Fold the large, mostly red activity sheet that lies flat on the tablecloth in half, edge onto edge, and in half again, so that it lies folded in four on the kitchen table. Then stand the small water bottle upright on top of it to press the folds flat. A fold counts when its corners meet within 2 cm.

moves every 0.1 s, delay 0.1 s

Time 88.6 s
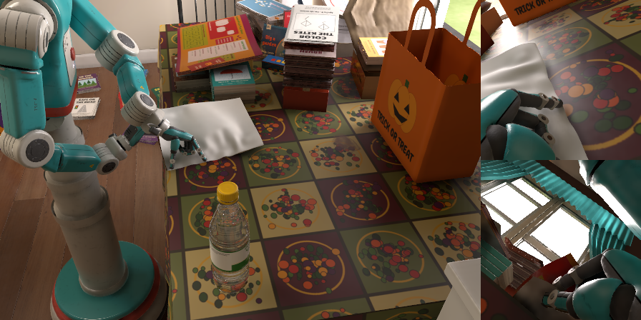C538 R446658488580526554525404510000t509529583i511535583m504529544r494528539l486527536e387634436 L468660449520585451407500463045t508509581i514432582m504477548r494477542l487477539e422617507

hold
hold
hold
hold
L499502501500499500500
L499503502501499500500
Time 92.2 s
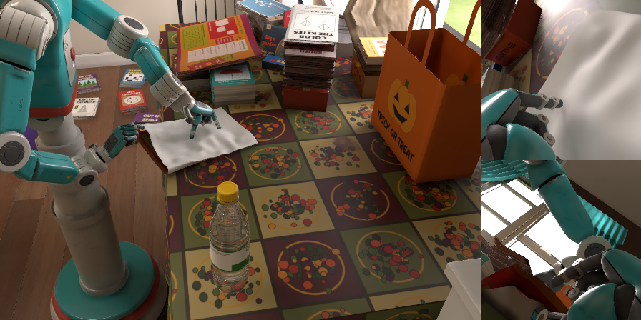C538 R437654467580525554525404508012t510516582i510546583m504529548r494527544l486525539e381625420 L477660479502600502417503445043t508508581i514432582m504477548r494477542l487477539e429609509

R502497472510504502500
hold
hold
hold
R501498481507503502500t500494500i500506500 L498502498501508500500
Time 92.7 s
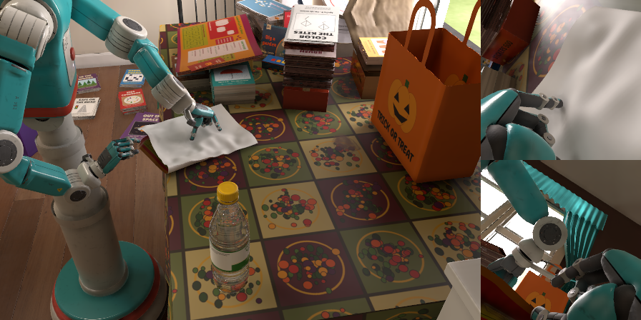C538 R437653457582521553528404496012t510516582i510546583m504528549r494527544l486525539e381624418 L477660479501600501417502445044t508509581i514432583m504477548r494477542l487477539e429609509

R503497460514505504500t500482500i500518500 L499502495501515500500
R504496452517506504500t500478499i500522499e506492489 L500502493501518500500
R504496452517507504500 L500502493501519499500
R504496452517507504500t500491499 L500502493501519499500
R504496453518507504500 L499502493502519500500
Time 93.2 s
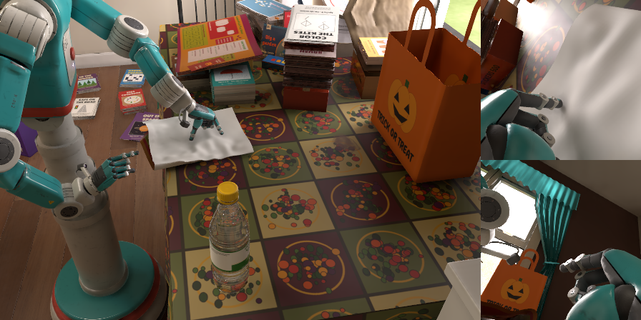C538 R439652435586513550532411468044t510494581i510569582m504529549r494527544l486525539e383620413 L477660476501600502405502470044t507509581i514432582m504477548r494477542l487477539e430609512

R504496453518507504500 L499502493502519500500
R503496456517507505500 L499502493501519499500
R502497473517506505500 L499502493501519499500
R500499491517506504500 L499502493501519499500
R499500500517507504500 L498501493500519499500
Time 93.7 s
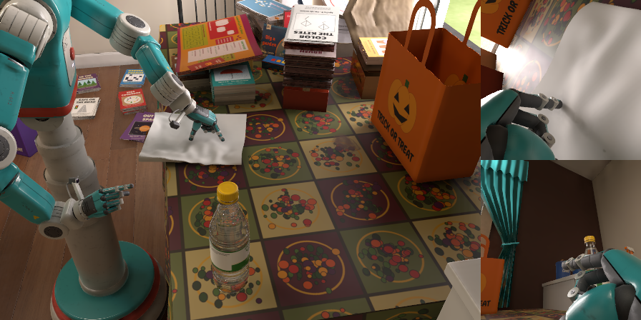C538 R441650415591505542532429438047t510492581i510569582m504529549r494527544l486525539e382617411 L478660472502600505400502503045t506510580i513432583m504477548r494477542l487477539e431609515

R499500502517507504500 L498501493501519500500
R499500502517507504500 L498502493501519500500i502499500
R499500501517507504500 L497502492501519499500
R499500502517506505500 L497501493501519499500
R499499502517506505500e496496498 L497501493501519499500i502498500e498504500
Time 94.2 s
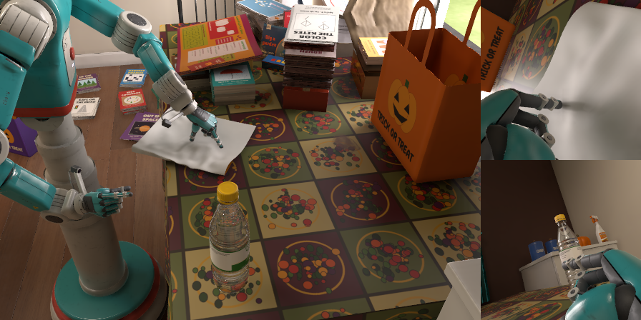C538 R441650415595500531527455415047t510492581i510569582m504529549r494527544l486525539e378617412 L477660468504600506407502537045t506510580i513432583m504477548r494477542l487477539e432608516

R499499501517506504500 L497502493500519499500e497505500
R498499501517506504500 L496502493500519500500e499502499
R498499502517507504500 L496501493501519500500i502499500
R499500502517507504500 L496501493501519499500
R500500501517506504500 L496502493501520499500i502499500
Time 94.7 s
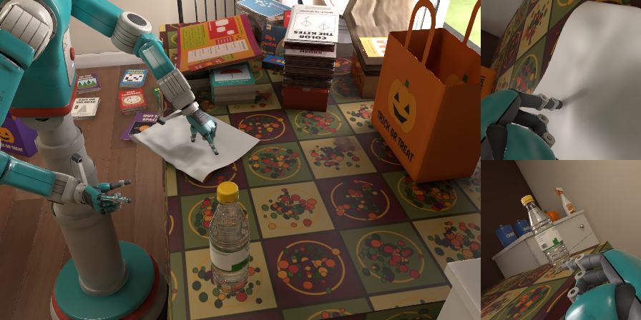C538 R441650415598499519518486403047t510492581i510569582m504529549r494527544l486525539e376615411 L477660464507600505425502566045t507510580i513432583m504477548r494477542l487477539e431609516

R499499501518505502500 L495502494501520499500i502498500
R499499501518504501500 L494502494500519499500
R499500501518504500500 L494502494500519499500
R499500501518504499500 L495502494501519499500
R499499501517504499500 L495502495501518499500i502499500
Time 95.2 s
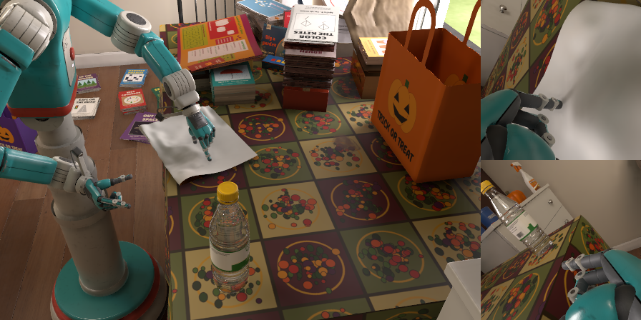C538 R441650415599496509510520402047t510492581i510569582m504529549r494527544l486525539e374614412 L475660461510599503452502587045t508510580i513432583m504477548r494477542l487477539e431608513

R499499501511502499500 L495502497500512500500i502498500
hold
hold
hold
R499500501507502500500 L497490501
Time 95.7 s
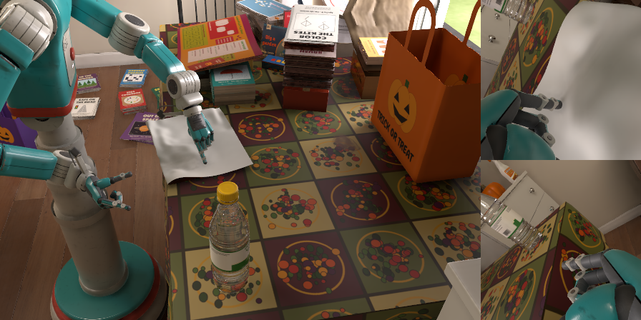C538 R441650415600494506508533406047t510492581i510569582m504529549r494527544l486525539e373613412 L474660459511599502464502593045t508510580i513432583m504477548r494477542l487477539e431608511

R499500501515503499500e501497497 L497479502500499500500
R499499501518504499500 L497476508500493500500
R498499502518504499500 L495479514499487500500i500499499
R498500503519504499500 L495487516499484501500t500499500
R499501504519503499500 L495495516499483501500i499499499e502497517
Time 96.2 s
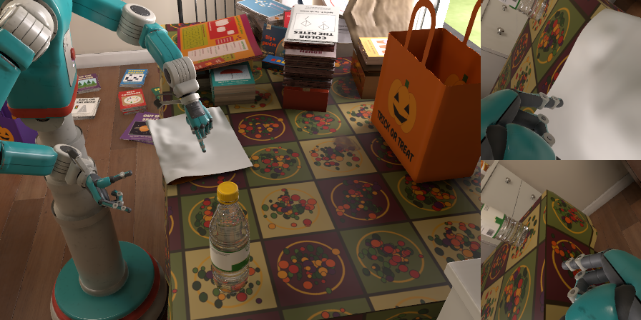C538 R441650415600491498503557418047t510492581i510569582m504529549r494527544l486525539e372612411 L474651463510599503452502588044t509508581i515432583m504477548r494477542l487477539e435604523

R499502505518503499500 L496499516499483501500
R498503507518504499500 L496501516499483501500t500499501i500498500
R497504510518504499500 L496508517499483501500t500498501
R497505512518504499500 L496516516499485501500t500499500
R497506514518504499500 L497522510499490500500t500502500i500499500
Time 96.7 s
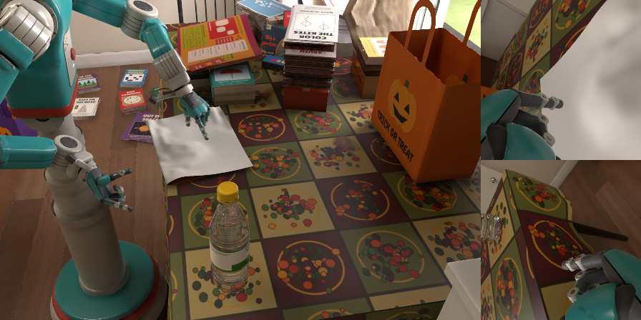C538 R440652419599491488500582442047t510492581i510569582m504529549r494527544l486525539e371612412 L472653471507600504428502569042t509507582i514432583m504477548r494477542l487477539e433607530

R497506515519504499500 L498522504t500502499
R497507516519503499500 L499514501500500500500t500501500
R497507516517503499500e500505504 L499505499t500501500i500499500
R497505510510502500500 L499502494500507500500t500501500
L499502487500513500500t501499501
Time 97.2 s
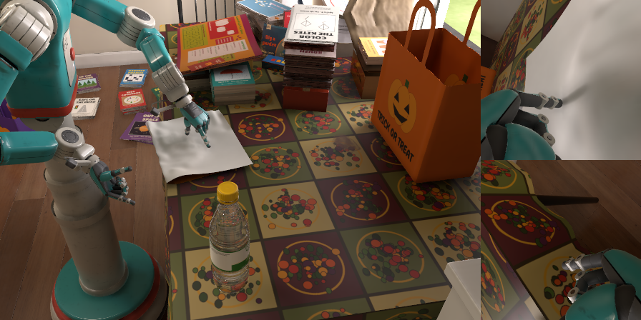C538 R439656426598494479499596471047t510492581i510569582m504529549r494527544l486525539e370615415 L472660472507600504424502565045t508510580i513431582m504477548r494477542l487477539e432610528

R499500501501500500500 L500502483500516500500
L499502481500516500500e500499481
L499502481500516500500e499500479
L499502482500515500500
L499502489500510500500
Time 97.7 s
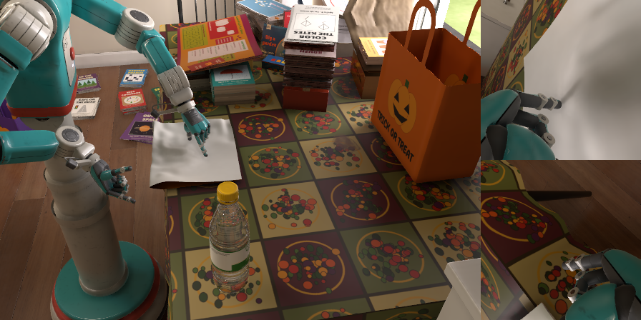C538 R439656427598495479499596473047t510492581i510569582m504529549r494527544l486525539e370615415 L472660463508600502445502584046t507510580i512431582m504477548r494477542l487477539e432608518

hold
hold
hold
R498503507507502500500 L498497500
R497507515515503499500 L498491500
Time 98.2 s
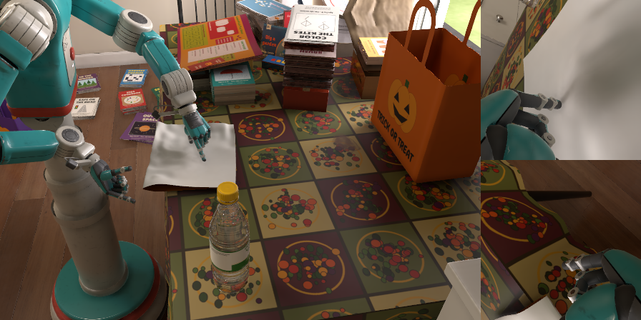C538 R439656427598495479499597474047t510492581i510569582m504529549r494527544l486525539e369615415 L472660461508600502450502587046t507510580i513431582m504477548r494477542l487477539e432608517

R497508521518503499500 L498484501
R497507522517503499500 L497480502500501500500
R497504514511502499500 L492482503500506499500
R498501505 L486486504501512498500t500499500
R499500501 L481491506501515497500
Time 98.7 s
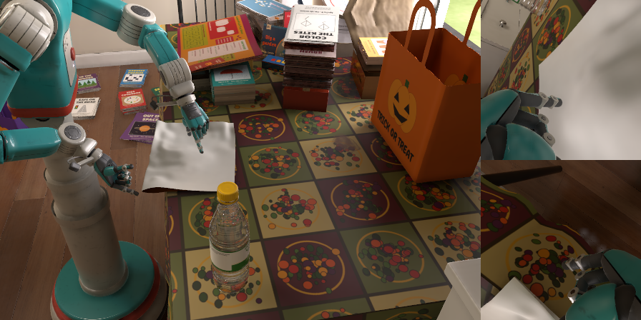C538 R438660435596500473500600500047t510492581i510569582m504529549r494527544l486525539e368618419 L470652462509600502458502591044t509508581i514431582m504477548r494477542l487477539e434605523

R499500500500499500500 L478496507501515497500
L476499508501514497500t500499501
R499499501500500500500 L476500508501514498500
L478502508500515498500
L481503507500514498500t500501500
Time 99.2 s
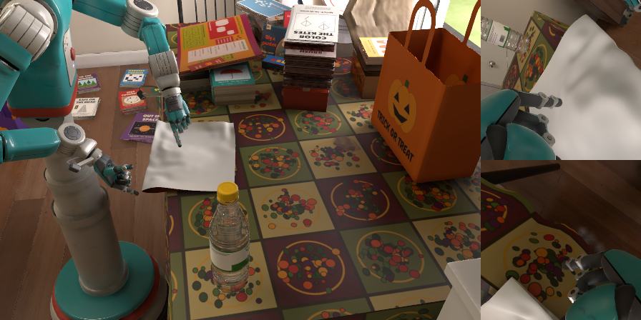C538 R438660435596500474500600500047t510492581i510569582m504529549r494527544l486525539e368618419 L459651466514599500482502598043t509507581i514431582m504477548r494477542l487477539e434605532

R499500500 L487502504500509498500
Lt500502499
hold
L499500501
Lt500499501
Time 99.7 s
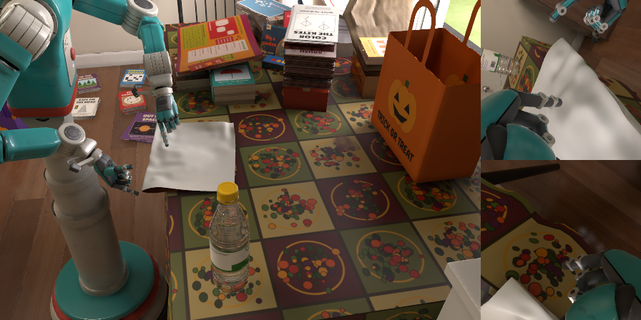C538 R438660435596500474500600500047t510492581i510569582m504529549r494527544l486525539e368618419 L456652467516599499493502600045t509509581i514431582m504477548r494477542l487477539e434605534

Lt500498501
R505499499500501500500t500507501i500495501
R515499496500502500500 Lt500501500
R521500494500502500500t500507501i500494501
R520500494t500505500i500495500
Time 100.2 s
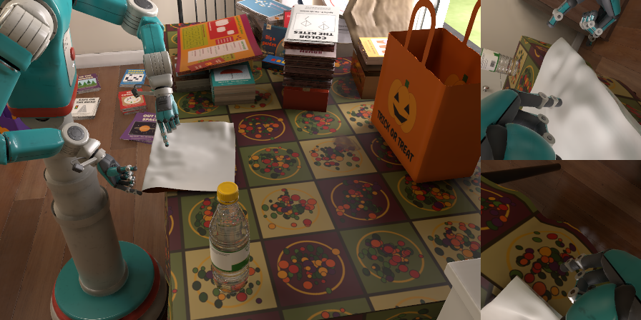C538 R443660434596500472500600500039t510498582i510565583m504529549r494527544l486525539e372620419 L456652467516599499492502600044t509508581i514431582m504477548r494477542l487477539e434605534

R513499496t500504500i500495500
Ri500496500
Rt500503500i500496500
Rt500503500i500496500
Rt500503500i500496500
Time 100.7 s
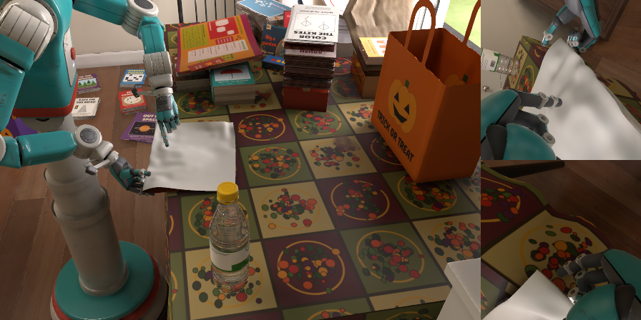C538 R448660432596500471500600500029t510504582i510558583m504529549r494527544l486525539e375621418 L456652467516599499492502600045t509509581i514431582m504477548r494477542l487477539e434605534

Rt500503500i500496500 Lt500499500
Rt500504500i500496500
Rt500504500i500495500
Rt500504500i500495500 Lt500499501
Rt500504500i500495500 Lt500498501
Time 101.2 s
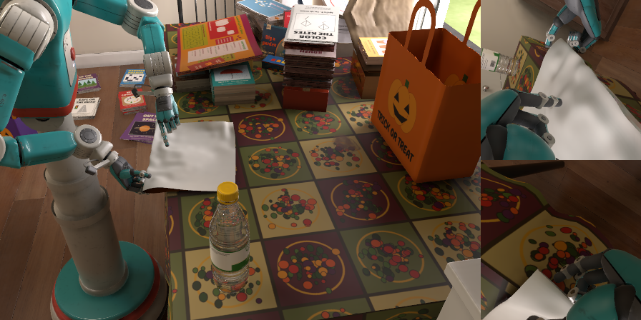C538 R448660432596500471500600500020t510509582i510550583m504529549r494527544l486525539e375621418 L456652467516599499492502600044t509508581i514431582m504477548r494477542l487477539e434605534

Rt500504500i500495500 Lt500499501
Rt500505500i500495500 Lt500501500
Rt500505500i500495500
Rt500505500i500494500
Rt500505500i500494500
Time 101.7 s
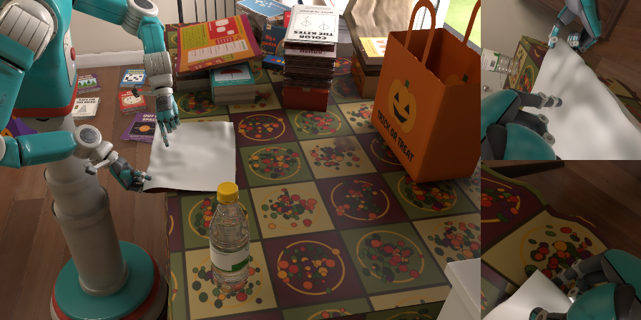C538 R448660432596500471500600500010t510516582i511543583m504529549r494527544l486525539e375621418 L456652467516599499492502600044t509508581i514431582m504477548r494477542l487477539e434605534

Rt500505500i500494500
Rt499505500i500494500
Rt500505500i501494500
Rt500506500i501493499
Rt500506499i501494498
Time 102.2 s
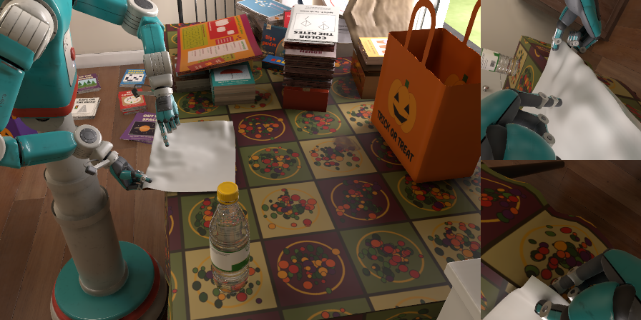C538 R448660432596500471500600500000t510523583i511535583m504529549r494527544l486525539e375621418 L456652467516599499492502600044t509508581i514431582m504477548r494477542l487477539e434605534

Rt500507500i501494498
Rt500507500
Rt500509499
Rt501510497i501493497
Rt501514496i502489496m500500498r500500498l501501499
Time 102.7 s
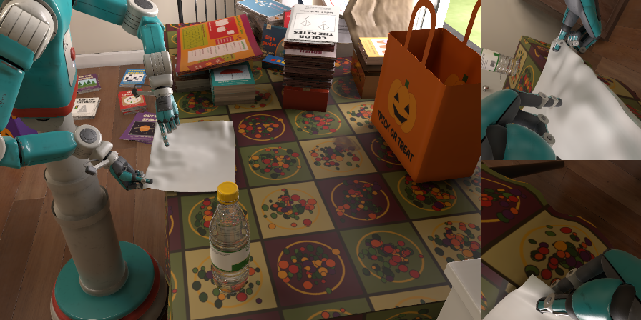C538 R448660432596500471500600500000t510524584i511533583m504529549r494527544l486525539e375621418 L456652467516599499492502600044t509508581i514431582m504477548r494477542l487477539e434605534

Rl501500498 L497507500
Rm500500498 L494520498500500498500e497508494
Rm500500498r500500498l500500498 L494523498
Rm500500498 L496516500
R499496501495500500500m500500498r500500498 L498508501
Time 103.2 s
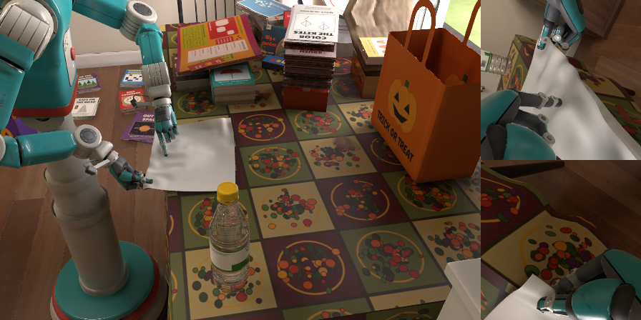C538 R447660432596500471500600500000t509525584i511533583m504529546r494527541l486526536e375621418 L454660466518598499492503600045t509509581i514430582m504477548r494477542l487477539e432609532

R499490502487500501500m500500498l500501499
R500485503482500501500
R500484503481500501500r499501499
R499485504481500501500
R499485505480500501500
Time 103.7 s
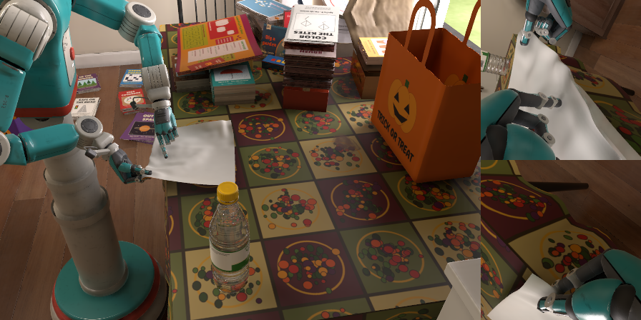C538 R447653433596494472498596471000t509525584i511533583m504529544r493528539l486527535e376624421 L454660466518598499492502600045t508509581i514430582m504477548r494477542l487477539e432609532

R499485506480500501500
R499485507481499501500e506506505
R499486508481499501500
R499487508481499501500 L499503501t501499500
R499487509481499501500
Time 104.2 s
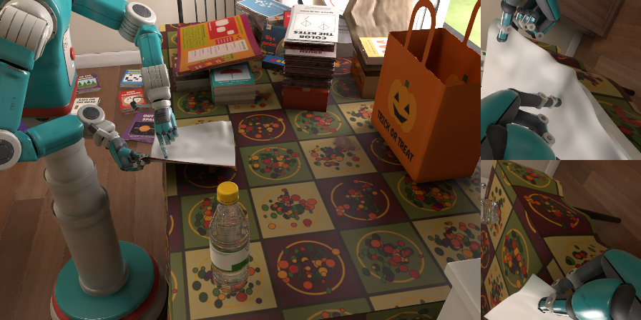C538 R447646437597488477495579439000t508525583i511533583m504529544r493528539l486527535e378627425 L454660466518598499492503600045t508509581i514430582m504477548r494477542l487477539e432609532

R499487510481499501500
R499488510481499501500 Lt501498501
R499489511481499501500 L499503501501500500500t501497501
R499490511481498501500
R499491512481498501500 Lt501499501
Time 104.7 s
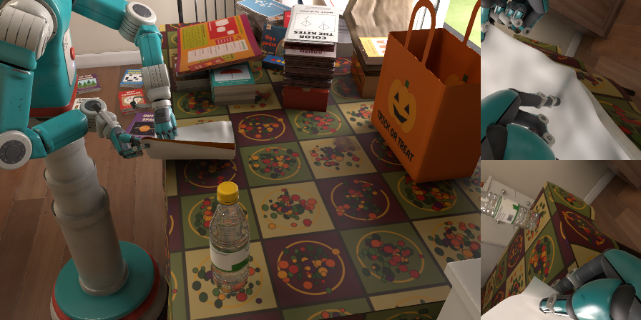C538 R448640443597484484495552415000t507526583i511533583m504529544r493528539l486527535e380630429 L454660466518598499493503600044t508507581i513428581m504477548r494477542l487477539e432609532

R499494509486499501500 L499498501t501499501
R499497504493500500500 L499491503
L499486506498496501500t500502499
L499484509496491504500
L501487510494487506500
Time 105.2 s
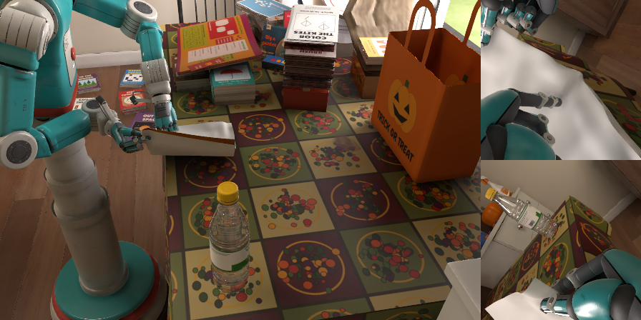C538 R448638445598483487495540409000t507526583i511533583m504529544r493528539l486527535e381631431 L454654469514599497484506599044t508508581i514430582m504477548r494477542l487477539e432607536

L503491509493485507500t501500500
L505494509492484508500t501498501
L507496508493484507500
L507497508493485507500t500499500
L507498507493485507500t500501500
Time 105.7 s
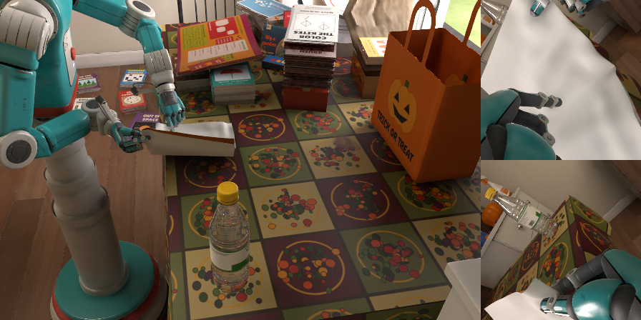C538 R448638445598483487495541409000t507526583i511533583m504529544r493528539l486527535e381631431 L458652472503599487458513590042t509506582i514430582m504477548r494477542l487477539e429610541

L508499507492485507500
L509499507492485507500t500501500
L509499507493484507500t500501500
L508500506493484507500
L508500506493485507500
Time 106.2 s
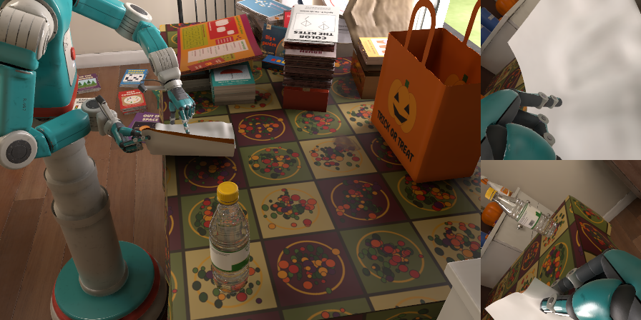C538 R448638446598483487495541409000t507526583i511533583m504529544r493528539l486527535e381631431 L462652475495596474432516571044t509508581i514430582m504477548r494477542l487477539e426614544

L509500506493485507500
L508500506493484507500
L508500507493484507500
L508500507492485507500
L508500506492485507500
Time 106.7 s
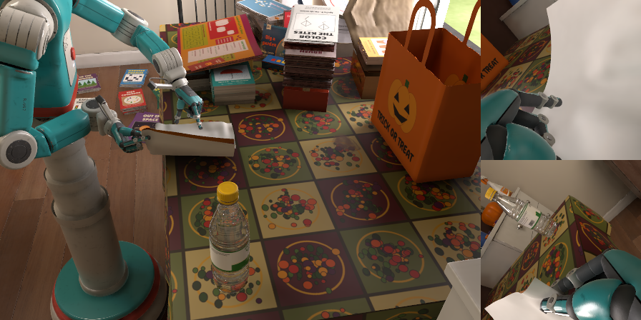C538 R448638446598483487495541409000t507526583i511533583m504529544r493528539l486527535e381631431 L468652478492591459413513547045t509508581i514430582m504477548r494477542l487477539e423617544

L508501506493485507500
L508501506493485507500
L508502506493484507500
L508502506493484507500
L506503505493485507500
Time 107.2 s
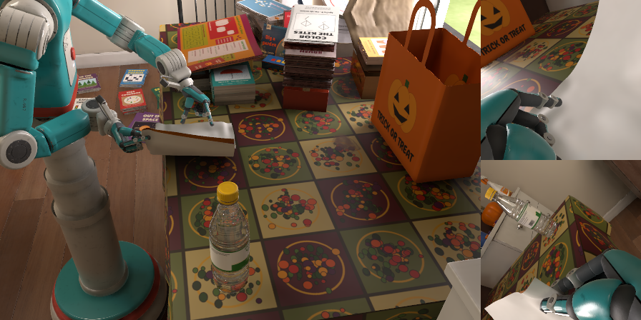C538 R448638446598483487495541409000t507526583i511533583m504529544r493528539l486527535e381631431 L473653481494584446402505518045t509508581i514430582m504477548r494477542l487477539e420621542

L504506504493485507500
L502505503495488505500
L500502501
L499500500499499500500
hold
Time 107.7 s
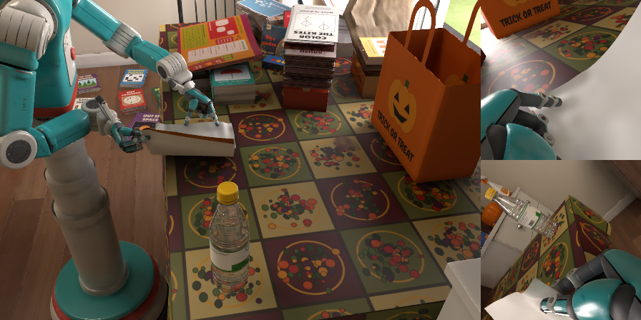C538 R448638446598483487495541409000t507526583i511533583m504529544r493528539l486527535e381631431 L474655482497579439400498502044t509508581i514430582m504477548r494477542l487477539e418623540

hold
L497504503500499500500
L496512507500496500500
R499497504495499500500 L496515508500496500500
R499495509488498501500 L498512504
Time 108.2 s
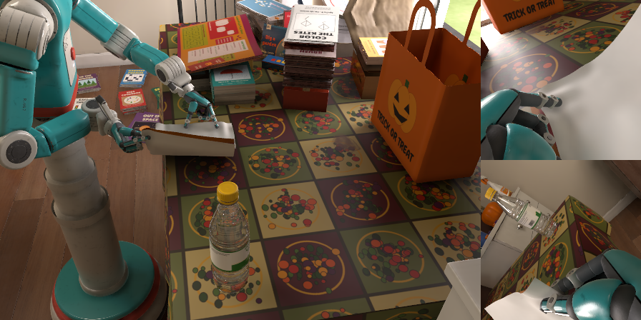C538 R448638446598483488496538408000t507526583i511533583m504529544r493528539l486527535e381631431 L474659484499579438400498498044t509508581i514430582m504477548r494477542l487477539e415625541

R499494513483498501500 L499507501
R498494514482497501500e507503504 Le503498500
R498495514482497501500e507503503
R499495514482497501500
R499496514482497501500
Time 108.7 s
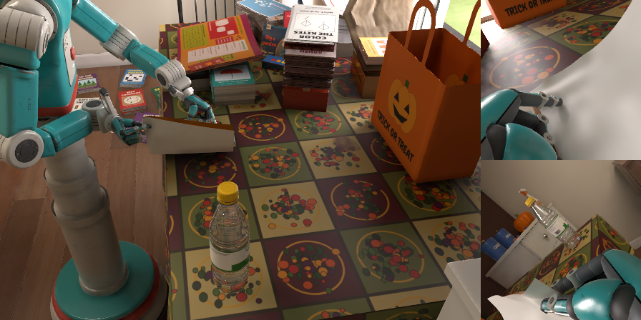C538 R448635454599483498500507400000t507526583i511533583m504529544r493528539l486527535e384633433 L474661484499579438400498498045t511509581i515431582m504477548r494477542l487477539e416625541

R499498515482497501500
R499499515482497501500
R498499514482497501500
R498500514482497501500
R499501514482496501500
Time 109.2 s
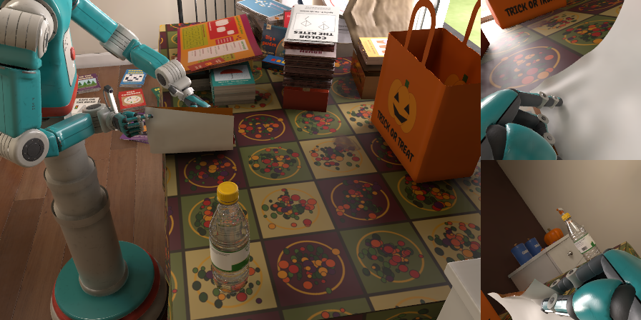C538 R447635462599488509505473404000t506526583i511533583m504529544r493528539l486527535e385634435 L474661484499579438400498498045t512509581i515431582m504477548r494477542l487477539e416625541

R499502513482496500500
R499503513482496500500
R499504513482497501500
R499504512482497501500
R499505512482496501500
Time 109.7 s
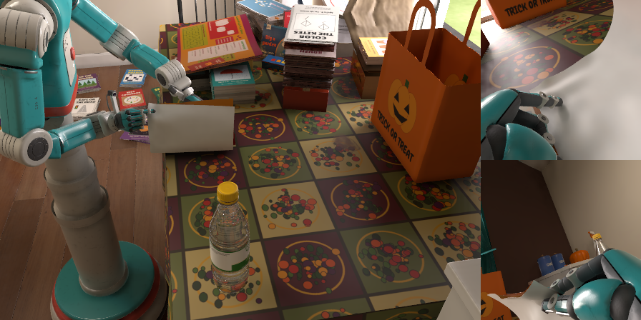C538 R447637469598494518512443419000t506527583i511533583m504529544r493528539l486527535e387634436 L474661485499579438400498498045t512509581i515431582m504477548r494477542l487477539e416625541

R499506511482496501500e507500497
R499507510482496500500
R499507510482495500500
R499508509483496501500
R499509509483496501500
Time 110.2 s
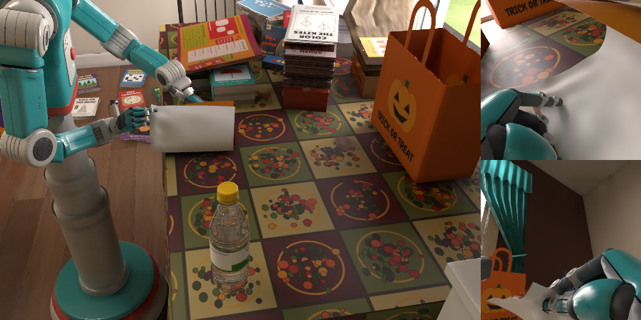C538 R448642475596505527519418445000t506527583i511533583m504529544r493528539l486527535e389634435 L474661485499579438400498498045t512509581i515431582m504477548r494477542l487477539e416625541

R499509508482496501500
R499509507482496500500
R499510505482496500500
R499511505482495501500
R499511504482495501500
